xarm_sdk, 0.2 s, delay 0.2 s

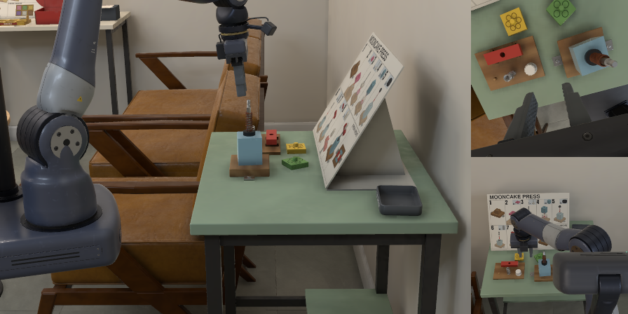R 493 187 172, 10 -2 -100, -28 -96 0, 35. Camera 94 -1392 566, 22 92 -33, 97 -24 -2
arm.set_servo_cartesian([492.9, 186.9, 171.5, -179.7, -5.6, -16.3])
arm.set_gripper_position(272)

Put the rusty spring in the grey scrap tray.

arm.set_servo_cartesian([483.7, 114.9, 192.4, -179.9, -7.7, -16.3])
arm.set_gripper_position(270)
